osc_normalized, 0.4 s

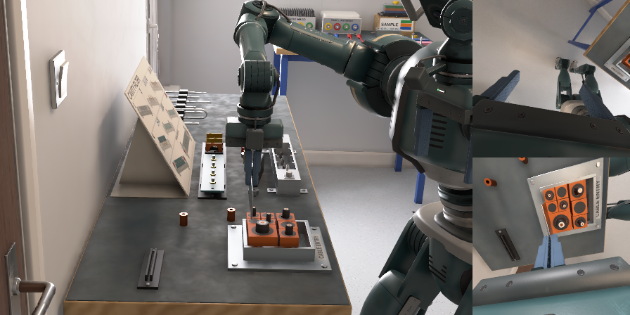R 408 -122 170, 1 -1 -100, -94 34 -1, 2. L 283 305 346, 0 0 -100, 0 -100 0, 110. Base. Camera 931 1109 696, -35 -87 -34, -93 36 3

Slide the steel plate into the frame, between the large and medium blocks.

[-0.325, -0.008, -0.183, 0.000, 0.000, 0.000, 1.00, 0.000, 0.000, 0.000, 0.000, 0.000, 0.000, -1.00, 0.000, 0.000, 0.000]
